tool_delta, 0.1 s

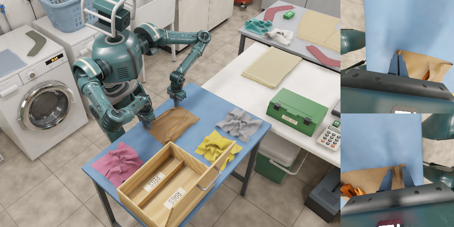R -180 1270 1140, 0 100 0, -73 0 68, 27. L -6 1259 1303, -1 100 0, 74 0 -67, 2. Base. Camera 2084, -3 72 70, 100 4 0

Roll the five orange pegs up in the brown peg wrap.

R500496503500500500490 L500500500500500500498 B500500500
